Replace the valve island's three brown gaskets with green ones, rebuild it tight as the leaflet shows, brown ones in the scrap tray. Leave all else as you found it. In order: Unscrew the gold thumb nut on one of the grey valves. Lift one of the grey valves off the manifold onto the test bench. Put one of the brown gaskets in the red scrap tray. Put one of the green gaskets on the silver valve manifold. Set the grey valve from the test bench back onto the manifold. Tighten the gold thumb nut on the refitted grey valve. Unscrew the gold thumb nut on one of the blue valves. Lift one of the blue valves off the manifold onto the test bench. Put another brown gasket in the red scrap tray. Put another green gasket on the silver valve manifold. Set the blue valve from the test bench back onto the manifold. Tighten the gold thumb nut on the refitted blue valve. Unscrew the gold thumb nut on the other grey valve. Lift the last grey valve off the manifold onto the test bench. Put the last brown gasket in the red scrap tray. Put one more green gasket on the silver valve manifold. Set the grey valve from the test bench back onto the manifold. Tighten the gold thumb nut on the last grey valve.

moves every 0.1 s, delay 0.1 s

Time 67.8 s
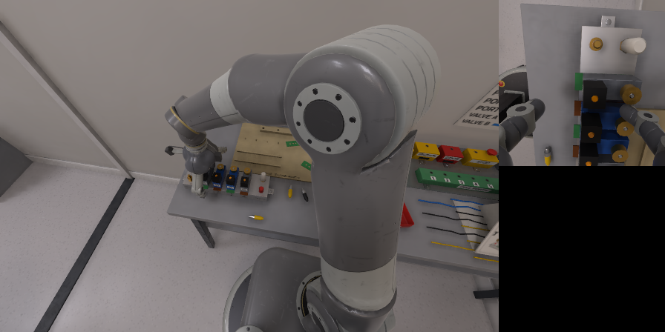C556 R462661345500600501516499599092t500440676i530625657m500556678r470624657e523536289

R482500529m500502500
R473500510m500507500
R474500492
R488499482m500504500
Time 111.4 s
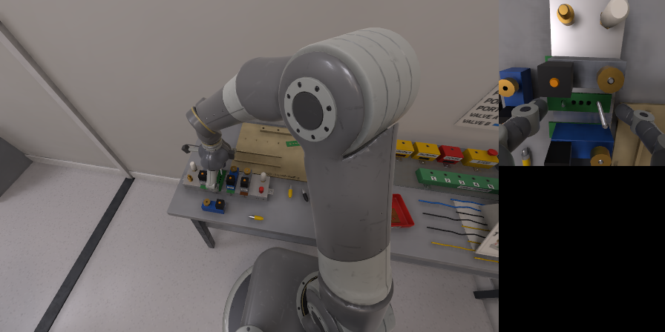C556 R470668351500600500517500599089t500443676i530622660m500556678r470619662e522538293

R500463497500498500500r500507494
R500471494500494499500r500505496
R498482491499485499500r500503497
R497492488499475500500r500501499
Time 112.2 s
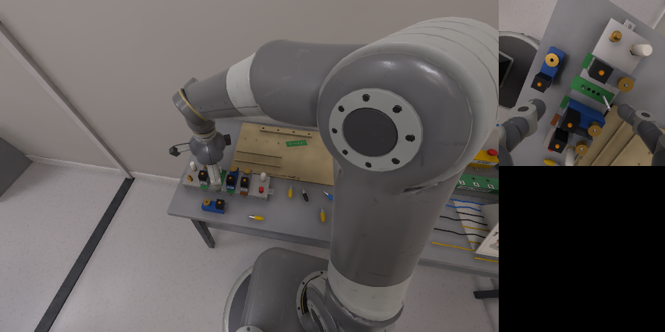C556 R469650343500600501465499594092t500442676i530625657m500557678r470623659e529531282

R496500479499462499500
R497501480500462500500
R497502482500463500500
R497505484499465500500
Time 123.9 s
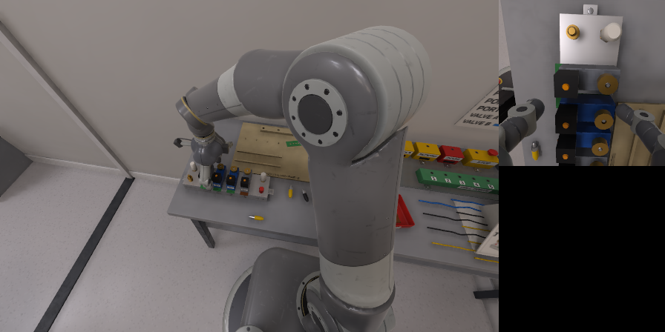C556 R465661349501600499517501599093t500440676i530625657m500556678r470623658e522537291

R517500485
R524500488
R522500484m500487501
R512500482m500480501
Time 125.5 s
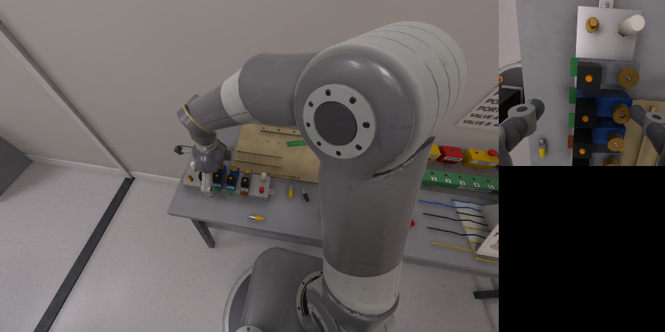C556 R470661343500600500515499599109t500440676i530625657m500573677r470623658e526534285

R509500499m500478501
R509500520m500481500
R499500532
R485500531m500503500
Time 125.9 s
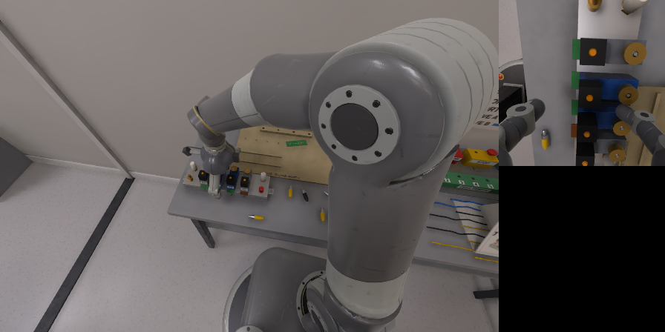C556 R475661344500600500517500599089t500440676i530625657m500552678r470623658e527533285

R485500518m500507501
R495500506m500508501
R501499500
hold
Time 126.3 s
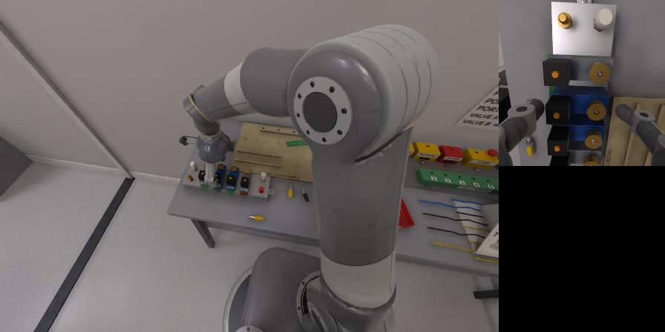C556 R470661353501600499517501599093t500440676i530625657m500555678r470623658e524536292

R498500499
R487500492
R478500485
R488500481
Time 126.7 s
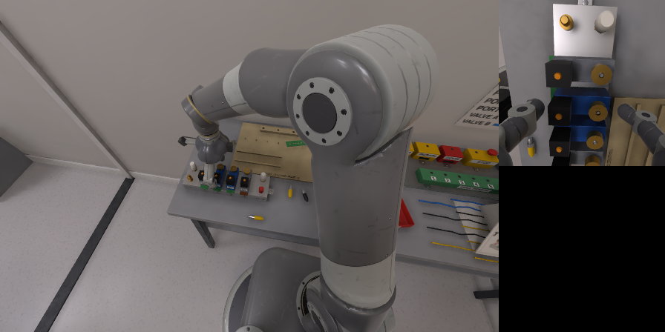C556 R468661351500600500517500599094t500440676i530625657m500557678r470623658e523537291

R505500481
R518499486
R524500488
R521500484m500487500
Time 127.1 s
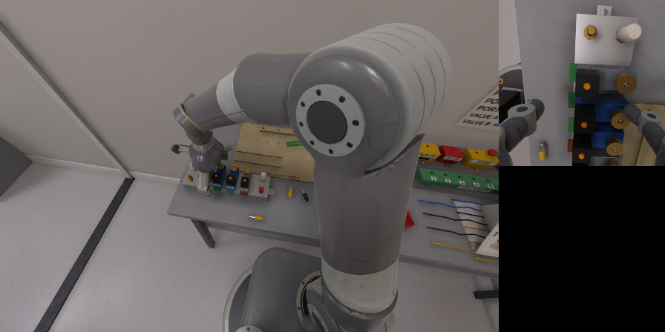C556 R467661344500600501515499599106t500440676i530625657m500569678r470623658e525534287

R511500482m500481501
R508500499m500479501
R509500520m500482501
R499500532
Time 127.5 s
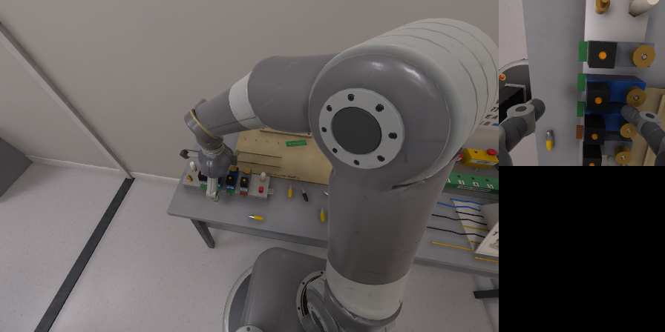C556 R474661341500600500517500599094t500441676i530625657m500558678r470623658e527532284

R483500529m500502500
R472500511m500507500
R473500492
R488499481
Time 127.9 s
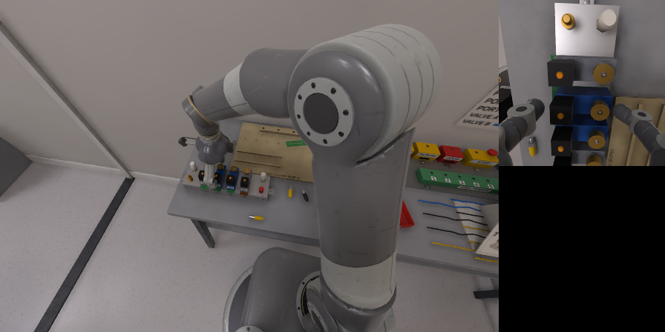C556 R468661351501600499517501599090t500440676i530625657m500553678r470623658e523537291

R505500480m500502500
R517500485
R524500488
R522500484m500488501
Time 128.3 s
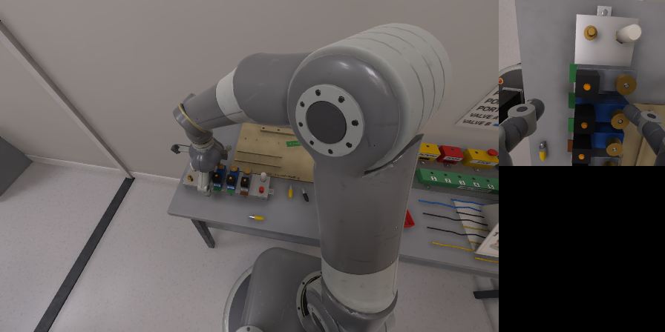C556 R467661344500600501515499599105t500440676i530625657m500568677r470623658e525534287

R512500482m500481502
R509500499m500479501
R509500520m500480501
R499501532m500490500
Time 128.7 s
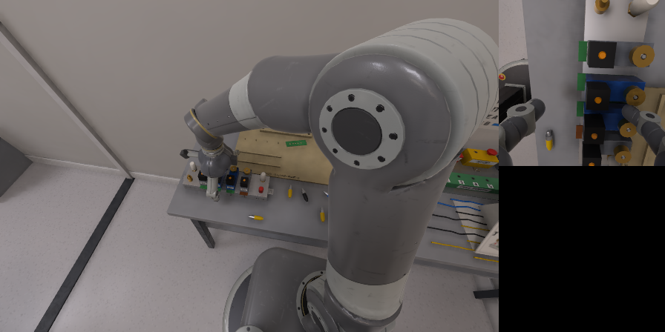C556 R474661341500600500517500599094t500441676i530625657m500558678r470623658e527532284

R482501529m500502500
R472500511m500507500
R473499491m500508500
R489499481
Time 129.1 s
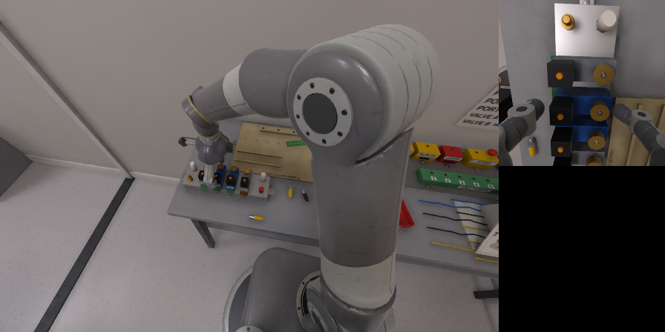C556 R468661351501600499517501599090t500440676i530625657m500553678r470623658e523537291

R506500480
R517500485
R524500488
R521500484m500487501
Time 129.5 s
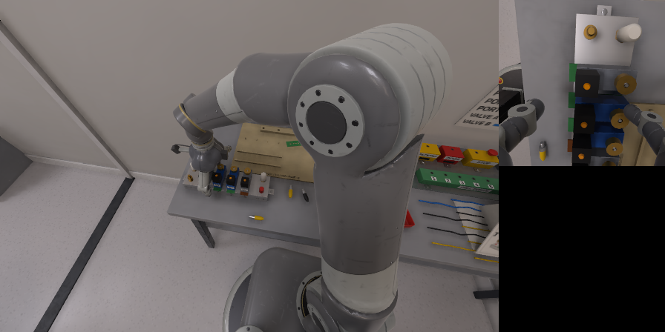C556 R467661344500600501515499599106t500440676i530625657m500569677r470623658e525534287

R511500482m500481501
R508500499m500479501
R509500520m500481501
R499500531m500489500
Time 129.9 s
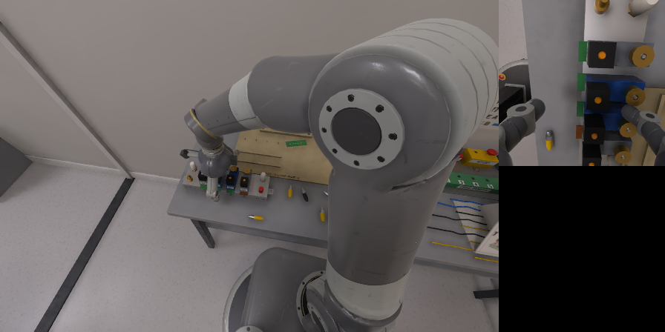C556 R474661341500600500517500599094t500441676i530625657m500558678r470623658e527532284

R485501530m500502500
R485501518m500507500
R495500506m500508500
Rm500505500
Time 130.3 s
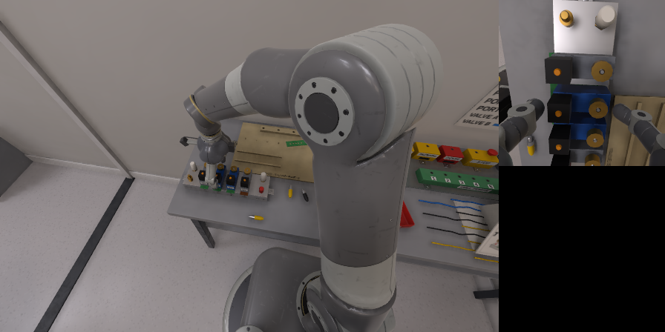C556 R471662352501600499517501599089t500440676i530625657m500552678r470623658e524536291

hold
R497500499
R487500493
R478500486
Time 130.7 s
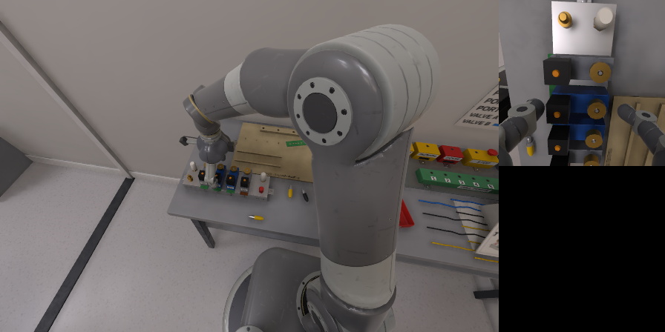C556 R470661352500600500517500599094t500440676i530625657m500557678r470623658e524536291

R488500481
R505500480
R518499485
R524500488
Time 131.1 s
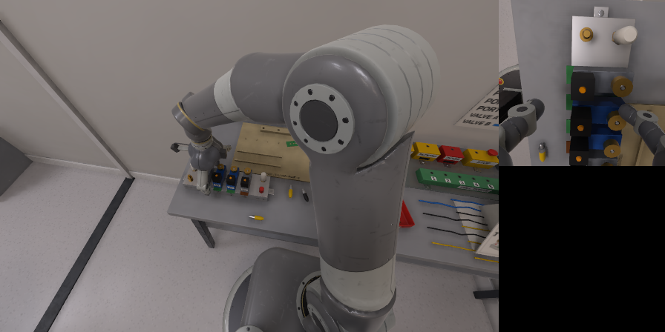C556 R465661345500600500516500599099t500440676i530625657m500562678r470623658e523535288

R521500484m500487501
R511501482m500481502
R508501499m500479502
R510501520m500481501
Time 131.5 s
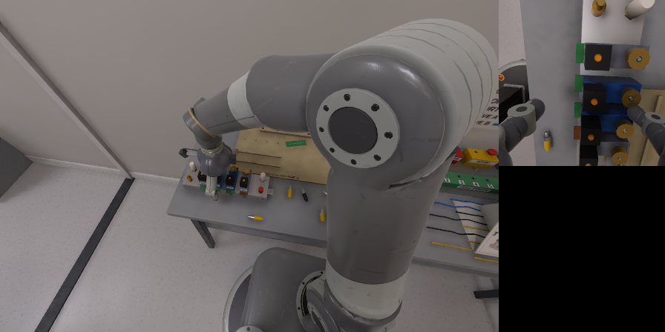C556 R473661340500600501517499599103t500441676i530625657m500567677r470623658e527532283

R499500532m500489500
R483500530m500502500
R472501511m500507500
R472500491m500508500
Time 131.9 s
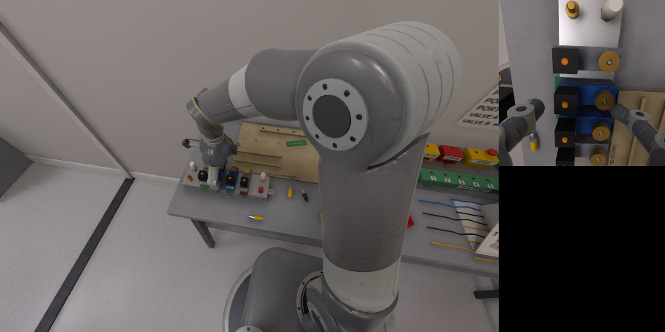C556 R471661351500600499517500599086t500440676i530625657m500549678r470623658e524536290

R488499481m500505500
R506500480
R518500485
R524500488
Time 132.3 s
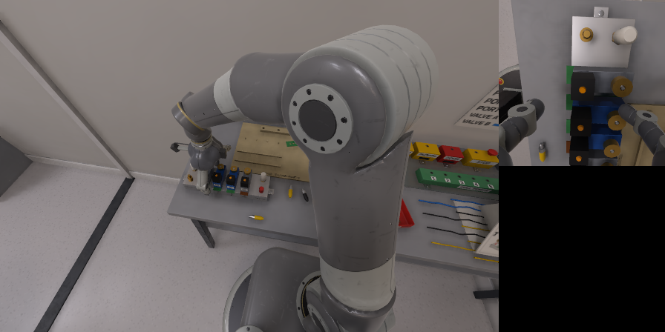C556 R465661345500600500516500599098t500440676i530625657m500561678r470623658e523535288

R521500484499502500500m500488501
R511501482m500481501
R509501499m500479501
R510501519m500480500
